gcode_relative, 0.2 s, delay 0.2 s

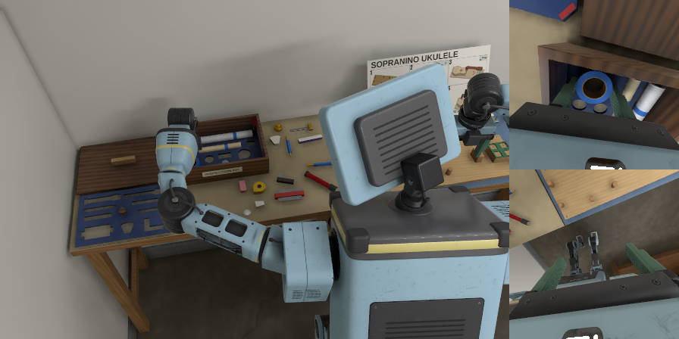R 322 -174 272, 0 0 -100, 0 -100 0, 110. L 518 567 34, -1 0 -100, 99 13 -1, 58. Base. Camera -424 351 1183, 62 0 -79, -3 -100 -3

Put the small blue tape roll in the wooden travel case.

T2 G91 G1 X0.0 Y-0.1 Z4.5 A0.1 B-0.3 C0.0 S53.8
